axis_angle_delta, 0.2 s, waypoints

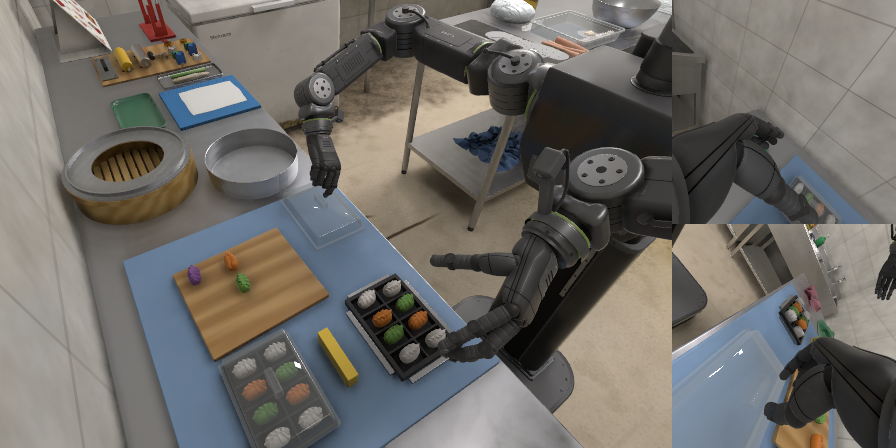R 417 -383 99, 33 -1 -94, 6 100 0, 19, tips 12 17 104, 13 61 105, 5 36 62, -8 33 55, -18 33 50. L 545 59 315, 65 -59 -48, -61 -78 14, 81, tips 13 10 103, 18 -89 104, 3 -90 105, -11 -90 102, -24 -88 86. Camera 772 182 671, -40 -57 -72, -82 57 0

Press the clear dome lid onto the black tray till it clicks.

right position: 0.0 0.0 -0.6; rotation: -0.92 -0.03 -0.39 0.1; gripper: 3.0; thumb: 0.0 -0.9 0.0; index: -0.1 1.0 0.0; middle: 0.0 -0.1 -0.1; ring: 0.0 0.0 0.0; little: 0.0 0.0 0.0
left position: 0.0 0.0 0.0; rotation: -0.34 -0.94 -0.06 0.1
